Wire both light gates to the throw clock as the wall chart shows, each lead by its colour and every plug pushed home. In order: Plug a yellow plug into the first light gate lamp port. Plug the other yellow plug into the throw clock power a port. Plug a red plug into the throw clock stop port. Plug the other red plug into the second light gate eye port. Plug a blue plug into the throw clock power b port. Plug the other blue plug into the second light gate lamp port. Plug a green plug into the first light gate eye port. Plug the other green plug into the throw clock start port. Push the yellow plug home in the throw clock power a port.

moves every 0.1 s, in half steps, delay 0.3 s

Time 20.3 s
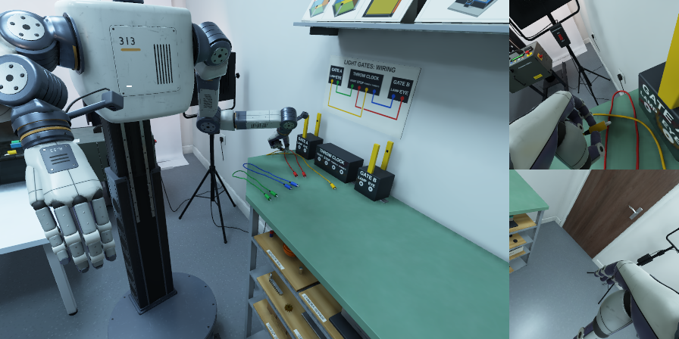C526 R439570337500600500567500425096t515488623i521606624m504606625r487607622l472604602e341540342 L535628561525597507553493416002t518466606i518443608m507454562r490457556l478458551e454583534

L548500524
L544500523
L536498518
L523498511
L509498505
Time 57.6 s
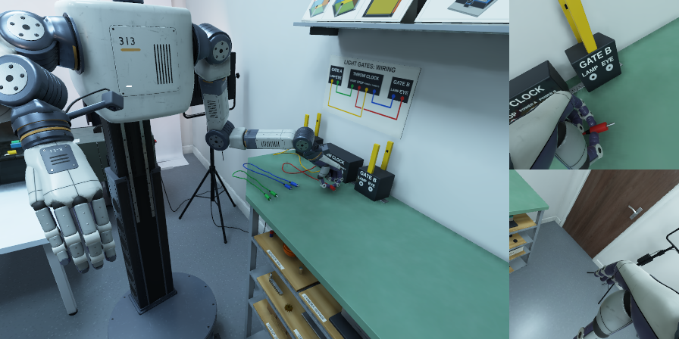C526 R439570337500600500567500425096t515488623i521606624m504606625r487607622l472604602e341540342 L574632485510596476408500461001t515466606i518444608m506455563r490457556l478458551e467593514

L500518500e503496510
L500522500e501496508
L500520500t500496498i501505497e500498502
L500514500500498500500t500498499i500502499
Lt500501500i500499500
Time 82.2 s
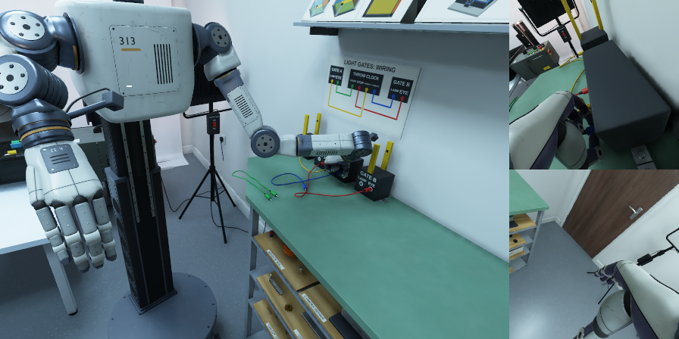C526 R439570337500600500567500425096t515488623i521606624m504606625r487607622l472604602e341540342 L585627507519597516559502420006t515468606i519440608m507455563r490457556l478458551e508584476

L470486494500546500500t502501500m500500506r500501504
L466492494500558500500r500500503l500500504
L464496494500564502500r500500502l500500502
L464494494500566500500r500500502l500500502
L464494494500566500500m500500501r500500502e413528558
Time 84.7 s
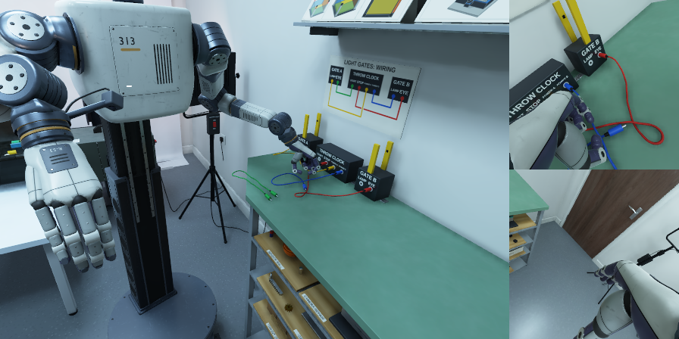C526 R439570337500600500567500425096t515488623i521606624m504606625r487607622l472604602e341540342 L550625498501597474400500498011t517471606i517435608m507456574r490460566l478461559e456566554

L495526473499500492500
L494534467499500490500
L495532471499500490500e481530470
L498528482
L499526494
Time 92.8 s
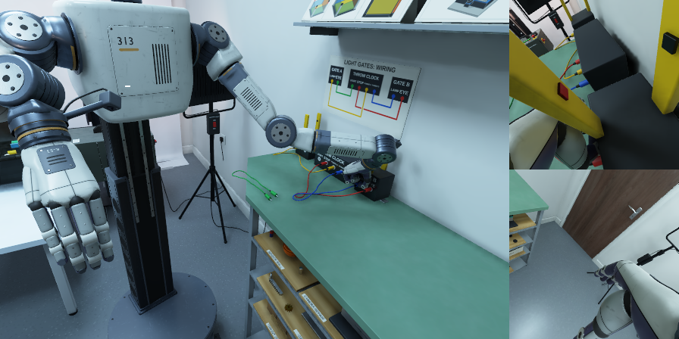C526 R438570337500600500567500425096t515488623i521606624m504606625r487607622l472604602e341540342 L598628483521598505558492419000t516462605i519441608m507455563r490457556l478458551e521572470

hold
L507500505
L500502500t505487493i503514492
L500502500t502495498i501505498
Lt499501500i500499500
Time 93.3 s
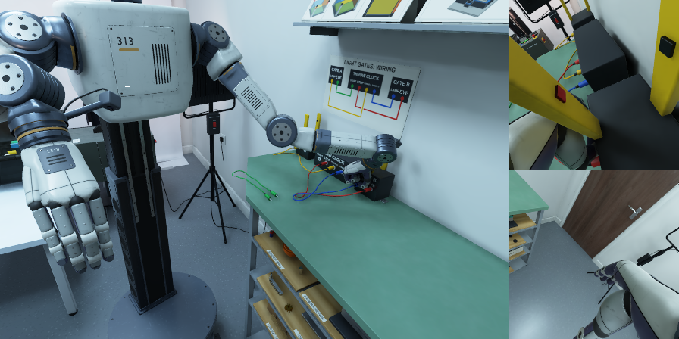C526 R438570337500600500567500425096t515488623i521606624m504606625r487607622l472604602e341540342 L598628483521598505558491419000t514462605i518441608m507455563r490457556l478458551e522572470

Lt499503501i500497500
L502502500
L502502500500500502500
L500498498
L495484495t500502500
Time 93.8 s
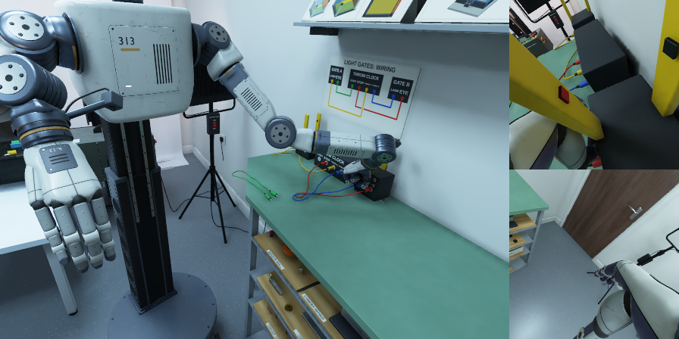C526 R439570337500600500567500425096t515488623i521606624m504606625r487607622l472604602e342540342 L598628483522597505558491419003t514464606i518439608m507455563r490457556l478458551e521573470

L487468494500504500500t501506499i500496500m500500501r500500501l500500501
L466464494502514498500t502505500m500501505r500500503l500502504
L442472493502528498500t502504500m500501506r500501503l500501503
L414484494502544498500t502502501i499500500m499500506r500502506l501501504
L396490494502556498500m499500506r500501504e365582532
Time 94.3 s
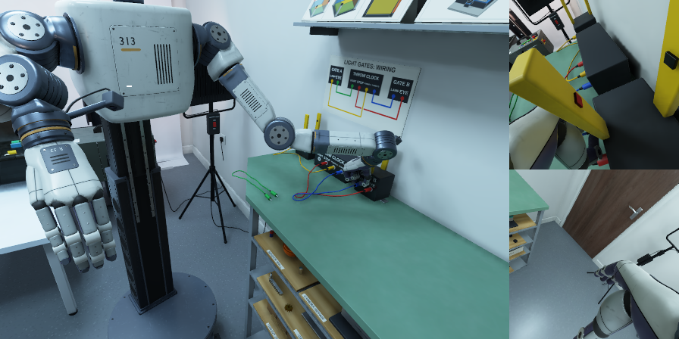C526 R439570337500600500567500425096t515488623i521606624m504606625r487607622l472604602e341540342 L597624483522598505556491418008t514468605i518436608m507455563r490457556l478458551e519574469

L384494492502562498500m500500505r500500504l501502504
L382494492504564496500t501500500m500500502r500500502
L382498494504566496500m500500502r500500502l501501503
L384500494504566498500r500500502e357528584
L384504494502566498500e360512594
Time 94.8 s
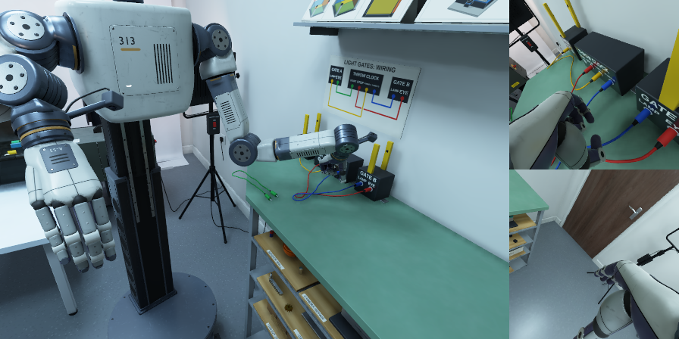C526 R439570337500600500567500425096t515488623i521606624m504606625r487607622l472604602e341539342 L572620480524597496513492401011t517471606i517435608m506456573r490459564l479461558e486594478

L384506492502564496500r500501501e365496605
L384510492502564496500e383474637
L386512493502564496500e415450673
L388514495502564498500e449424695
L388518495502564498500e478406689
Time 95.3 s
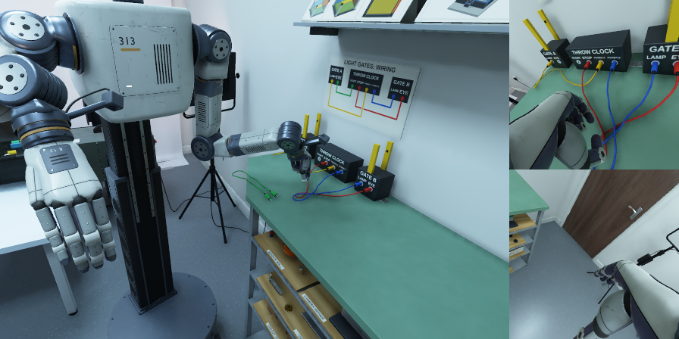C526 R439570337500600500567500425096t515488623i521606624m504606625r487607622l472604602e341540342 L546620478523596487464496407011t517471606i517435608m506456574r490460566l479461559e458597495

L392518493502562498500e482402655
L402518492500556500500e476410614
L422514493500544500500e477428576
L446510496500532498500e488448549
L470506498500518498500
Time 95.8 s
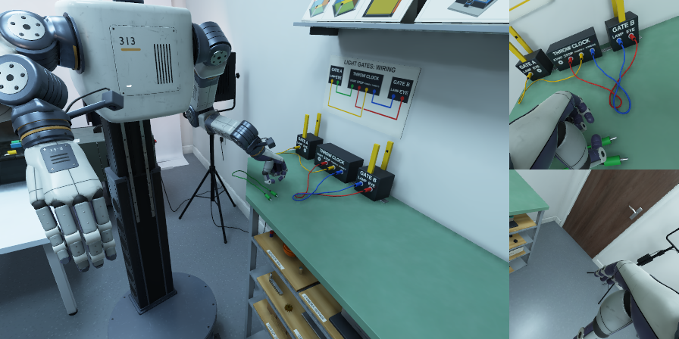C526 R439570337500600500567500425096t515488623i521606624m504606625r487607622l472604602e341540342 L519624476516597479422499438011t517471606i517435608m506456574r490460566l479461559e445579537

hold
L500500500
hold
hold
L508514487500502500500
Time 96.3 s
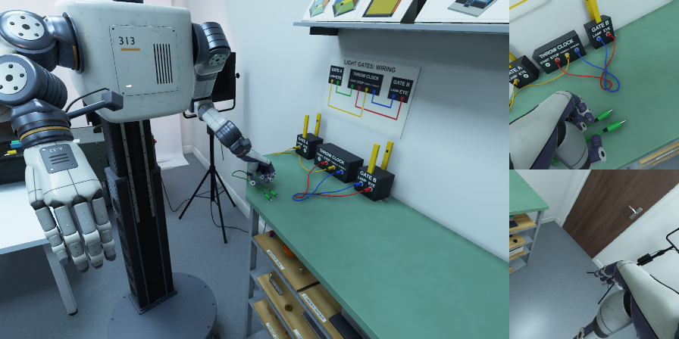C526 R439570337500600500567500425096t515488623i521606624m504606625r487607622l472604602e341539342 L509625475512596477411500454011t517471606i517435608m506456574r490460566l479461559e441568548

L515528476
L518538470500502500500
L513534475500502500500
L506530485
L501526494
L496520500
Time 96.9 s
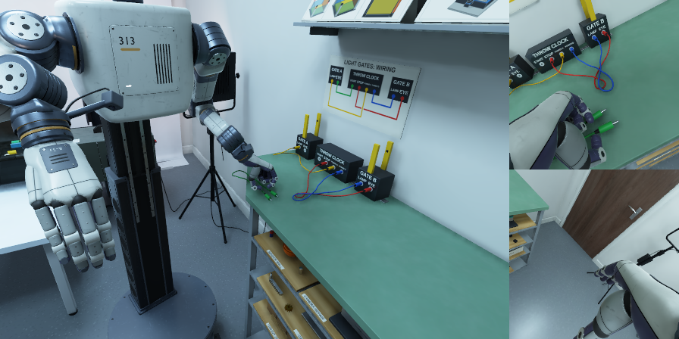C526 R439570337500600500567500425096t515488623i521606624m504606625r487607622l472604602e341539342 L511630472512596477411500455011t517471606i517435608m506456574r490460566l479461559e443572545

L494514499
L492516497e502502500
L494518499t500495500i501505500
L500512500
L504504502500500502500i501505500
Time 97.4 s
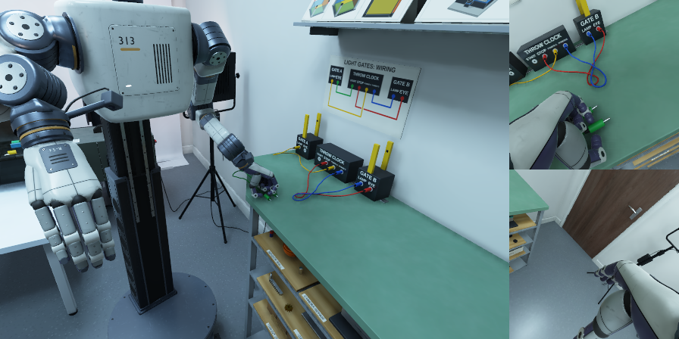C526 R439570337500600500567500425096t515488623i521606624m504606625r487607622l472604602e341539342 L511635469512596476410501456010t517471606i518436608m506456574r490460566l479461559e443575542

L505504505i500505500
L507504505i500502500
Lt500499499i500503499m500500499
Lt501494497i501505497m500500497r500500497l500500498
Lt501491495i502508495
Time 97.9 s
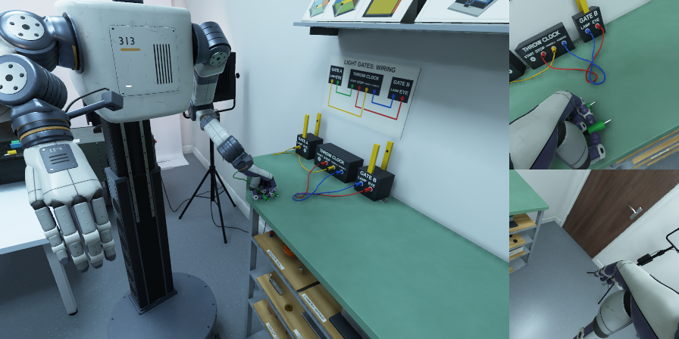C526 R439570337500600500567500425096t515488623i521606624m504606625r487607622l472604602e341540342 L511636469512596476410500456003t518467606i518442608m506456574r490460566l479461559e444575542

L502502502t501492496m500500497r500500497l501500497
L500494500t501490496i502509496m500500497r500500497l501499497
L500484500i501509496m500500497
L500474500t500494498i499507498m500500497r500500497l500500498
L500470500t501497499i499504499m500500497r500499497l500500498
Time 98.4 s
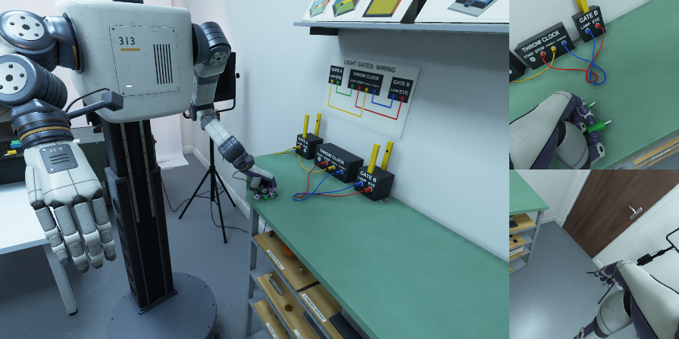C526 R439570337500600500567500425096t515488623i521606624m504606625r487607622l472604602e341540342 L512637470512597477410500456001t518465605i520443606m506456571r490460563l479461557e444575542

L500468500i500504498m500500497l500500498
L500468500m500500497r500499497l500499498
L500478500m500500497
hold
Lt500496498m500499499r500499499l500499499
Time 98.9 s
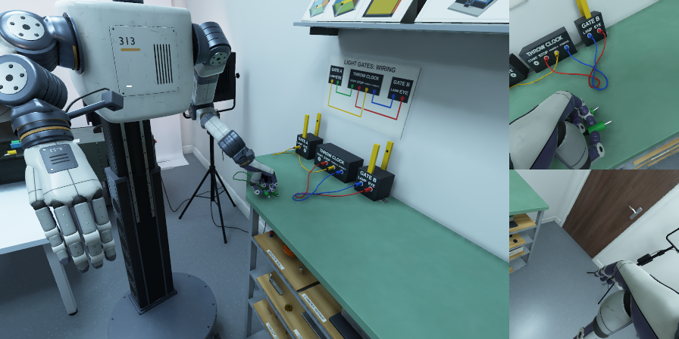C526 R439570337500600500567500425096t515488623i521606624m504606625r487607622l472604602e341540342 L512631470512597477410500456001t518466606i518443608m506456566r490459559l479461553e444574543

hold
hold
L508496521502488500500r499499499l500499499e498498502
L515490544502476498500e488494501
L526484574504458498500e476496495
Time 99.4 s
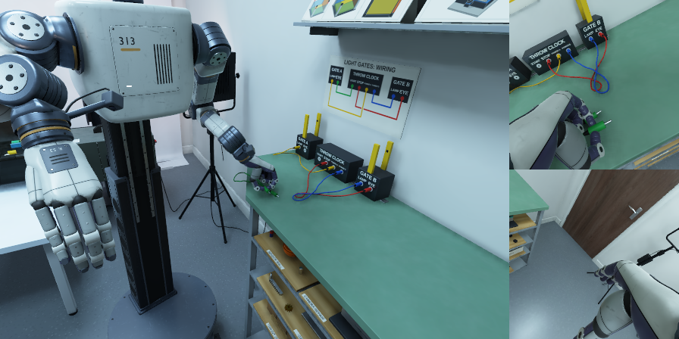C526 R439570337500600500567500425096t515488623i521606624m504606625r487607622l472604602e341540342 L512628470512597477410500456002t518466606i518443608m506455563r490458556l478459551e444574543

L531482592506446499500e477500489
L538478605506438499500e500502498
L541478612508434499500t500495498i501506497r500499500e510508497
L543480614508434499500t500494497e510516487
L543486614508432499500t501493497i502508496e505526472
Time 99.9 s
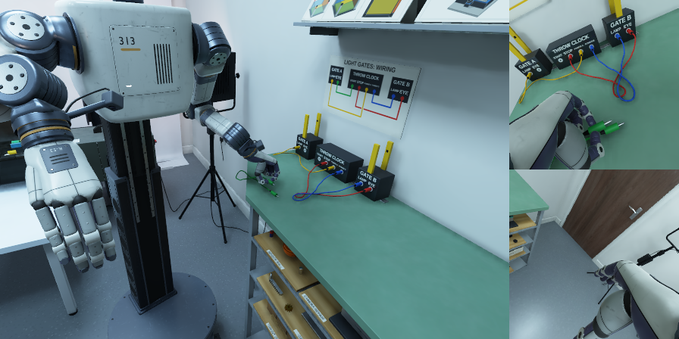C526 R439570337500600500567500425096t515488623i521606624m504606625r487607622l472604602e341539342 L516626482517597482424502435002t518466606i518443608m506455563r490457556l478458550e440573543

L543492614508432497500t502492496i502508495e505536456
L541498614508432497500t502491496i502509495e516542450
L541506614508432499500t501490495e532542453
L543512614508432499500t501489495i501510495e551538462
L545516616508432499500e564534467
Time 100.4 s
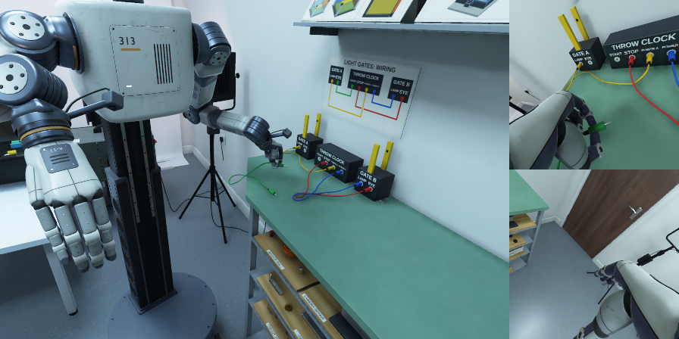C526 R439570337500600500567500425096t515488623i521606624m504606625r487607622l472604602e341539342 L526622510524597500469507405002t518466606i519443608m506455563r490457556l478458550e442577539

L545518614508434499500e574530472
L544518608508438499500e581522477
L545518596508444499500e585514482
L550514574506462499500e580506491
L556512551e569500498
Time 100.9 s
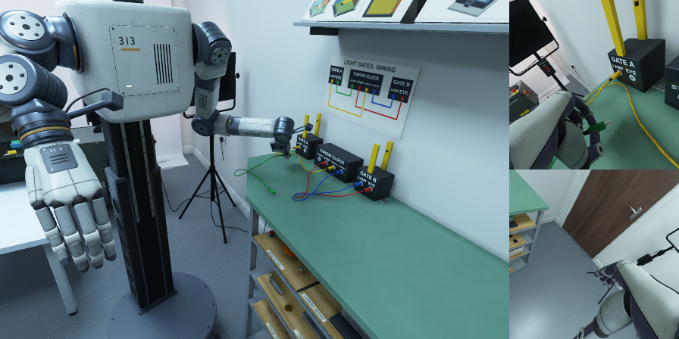C526 R439570337500600500567500425096t515488623i521606624m504606625r487607622l472604602e341540342 L536624539520596518524513404001t518465606i519443608m506455563r490457556l478458550e453586530

L552506534e554496504
L544502523e542494503
L525500513e524496503
L512500503500500500500t502493497i501508496e510498501
L500500500t501496498i500505498
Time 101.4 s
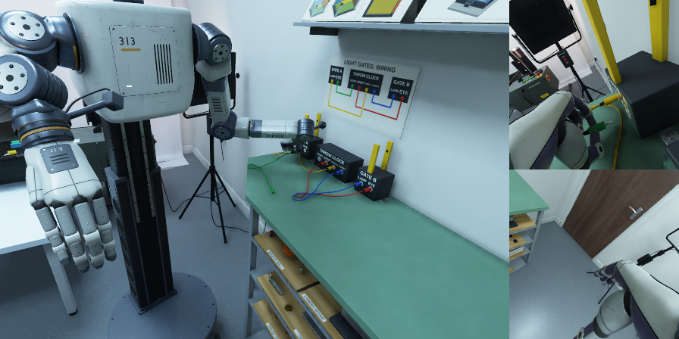C526 R439570337500600500567500425096t515488623i521606624m504606625r487607622l472604602e341540342 L549628557514596526549516414001t518465606i519444608m506455563r490457556l478458550e473587528

hold
Lt501495498
L500500500
hold
L504500502
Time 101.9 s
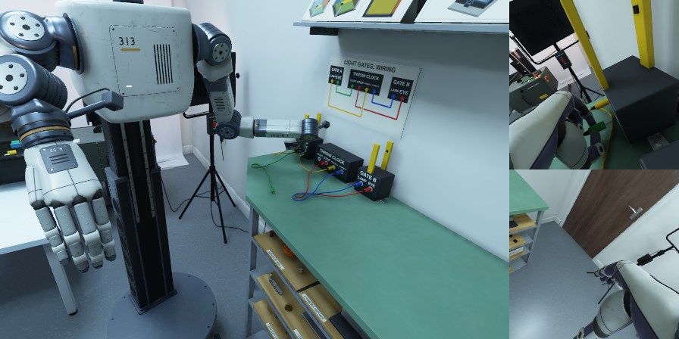C526 R439570337500600500567500425096t515488623i521606624m504606625r487607622l472604602e341540342 L551628558514596526549516414002t518466606i518443608m506455563r490457556l478458550e474587528

L506498503500502500500
L509498505500504500500
L509498505
L509500505
L511500505
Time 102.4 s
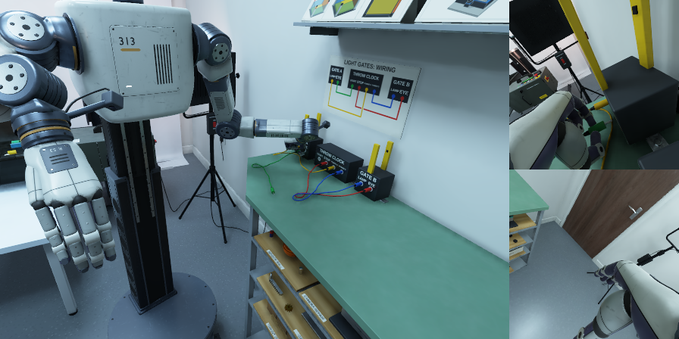C526 R439570337500600500567500425096t515488623i521606624m504606625r487607622l472604602e341540342 L552628558514596526549516414002t518466606i518443608m506455563r490457556l478458550e474586528

L511500507
L511500507
L509500505t501494497i501506496
L508500503t502493497i502508496
Lt502492496i502508495
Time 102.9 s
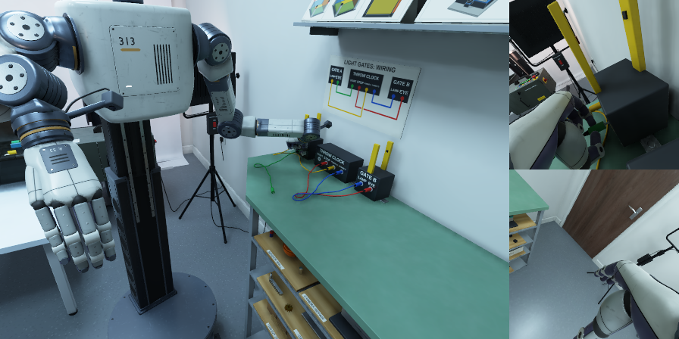C526 R439570337500600500567500425096t515488623i521606624m504606625r487607622l472604602e341540342 L554628559514596526548516414002t518466606i518443608m506455563r490457556l478458550e477586529

Lt502490496i502509495
Lt502489495i501510494
L506500501t503484492i503515491l501500501
L512500503t503482489i504517488
L515500506500498500500t503481489i504518488
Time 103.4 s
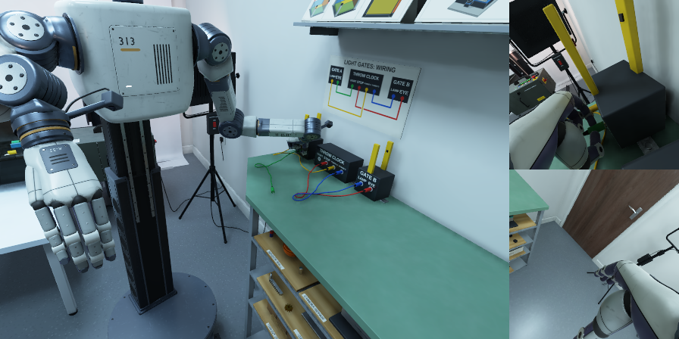C526 R439570337500600500567500425096t515488623i521606624m504606625r487607622l472604602e341540342 L555628560514596526548516414001t517465606i519443608m506455563r490457556l478458550e477586529

L519500508
L523500511500496498500
L527500511
L527498511
L521498509500500500500
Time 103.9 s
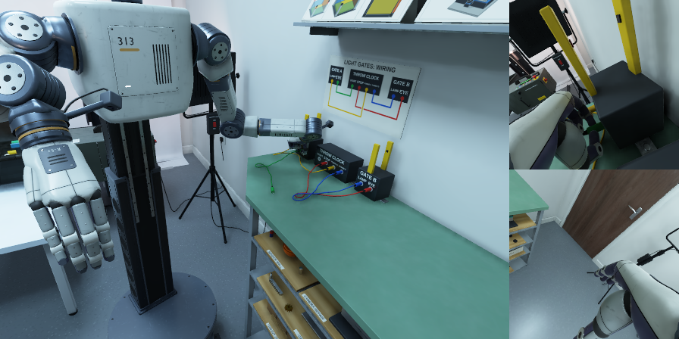C526 R438570337500600500567500425096t515488623i521606624m504606625r487607622l472604602e341540342 L556628560514596526549516414000t516464605i519443608m506455563r490457556l478458551e479586529

hold
hold
hold
L510500503
L502500500t504486493i503514492
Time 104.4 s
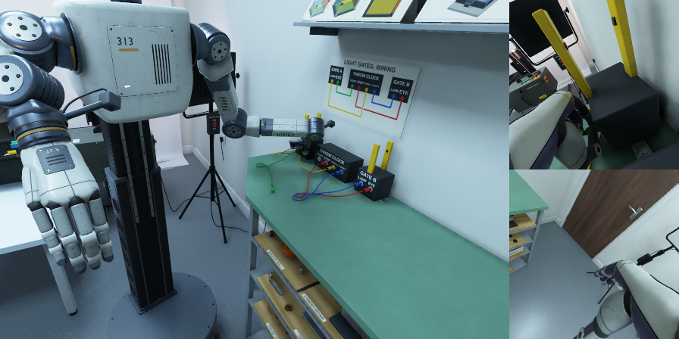C526 R438570336500600500567500425096t515488623i521606624m504606625r487607622l472604602e341540342 L557628561514596526550516415000t514464605i518443608m506455563r490457556l478458551e481585528

L500502502500500500500t501495498i501505498
Lt499501500i500499500
Lt500503501i500497500
Lt500503500
L502500500
L500496500
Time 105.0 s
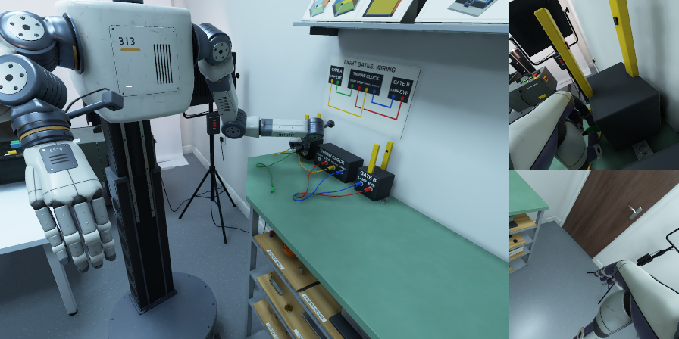C526 R439570337500600500567500425096t515488623i521606624m504606625r487607622l472604602e342540342 L557628561514595527550516415002t514465606i518443608m506455563r490457556l478458551e480586528

L495480495
L487464490500504500500t501502500i499495500m500501505r500502503l501502503e486494514
L479462473498518502500t502503501m500502507r500501503l500501503
L471474458496534502500t502502501m500501507r500502506l500502505
L463486441496550502500t502501500m500500506r500501503
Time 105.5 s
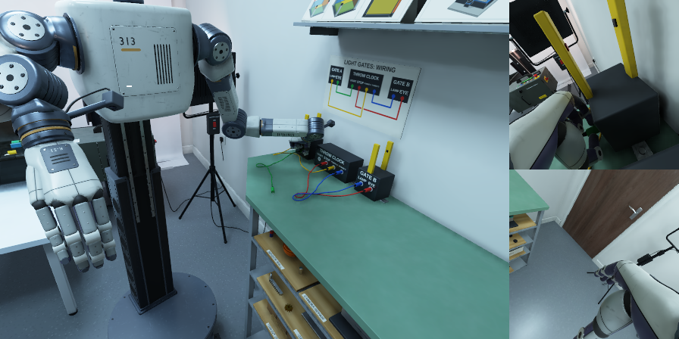C526 R439570337500600500567500425096t515488623i521606624m504606625r487607622l472604602e342540342 L557627561514595526550516415006t514468606i518440608m506455563r490457556l478458551e480586528

L458492429496562504500r500500502e406486531
L457494422494566503500r500500502l500500502e407474537
L457494422494568503500m500500501e410466542
L459496423494568503500m500500501r500500502l501500502e416460542
L459498423494570503500r500500502e422452543
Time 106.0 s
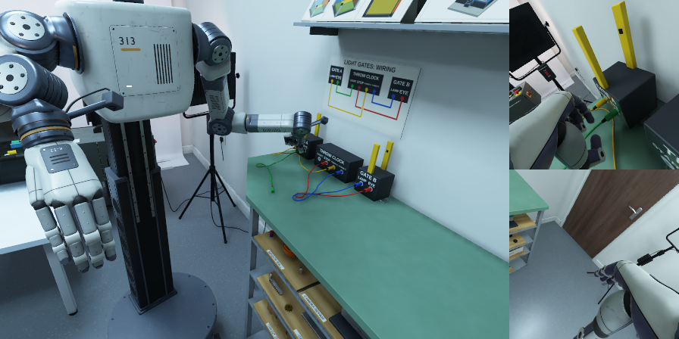C526 R439570337500600500567500425096t515488623i521606624m504606625r487607622l472604602e341540342 L550620549520596519521514403010t517471606i517435608m506457573r490459562l478461557e465584534

L459500423492570503500e430446544
L459502423492568503500l500500501e440440545
L459504423494568503500r500501501e452436547
L459508423494570501500e466432546
L459512421494570503500e475438543
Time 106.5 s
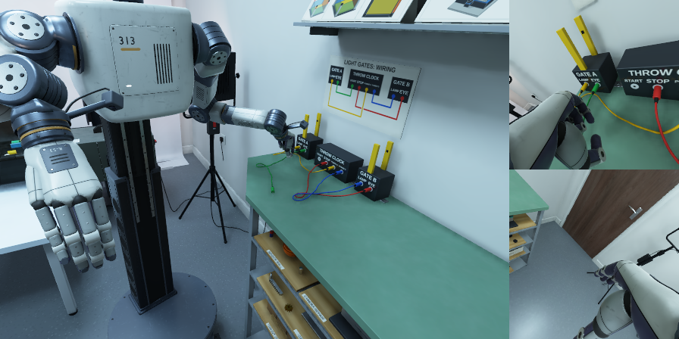C526 R439570337500600500567500425096t515488623i521606624m504606625r487607622l472604602e341540342 L539620528522597499459509409010t517471606i517435608m506457574r490459565l479461559e443571546

L461514423492568503500e473452527
L461516421492570503500e485456524
L461516423492568501500e506454533
L463514425494566501500
L468514432494560501500
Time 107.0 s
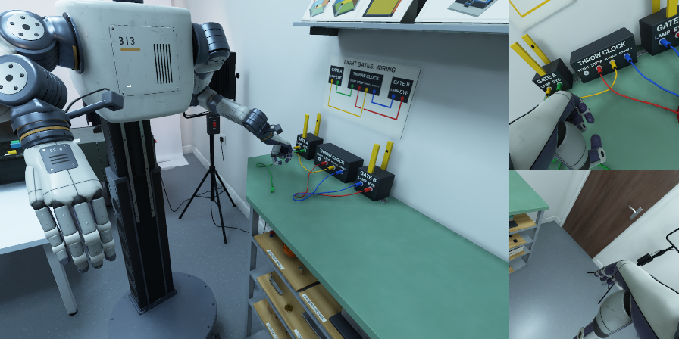C526 R439570337500600500567500425096t515488623i521606624m504606625r487607622l472604602e341539342 L528622508515598483416503446010t517471606i517435608m506457574r490460566l478461560e436558554

L474512445496550504500
L481510459496536502500
L490506479498520502500
L497502494
hold
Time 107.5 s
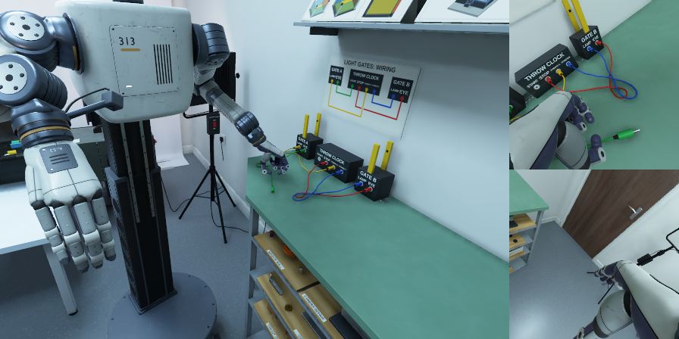C526 R439570337500600500567500425096t515488623i521606624m504606625r487607622l472604602e341540342 L520625491502597475400500492010t517471606i517435608m506457574r490460566l478461560e444550562

hold
hold
hold
L502514486
L501528474500502500500
L502538468
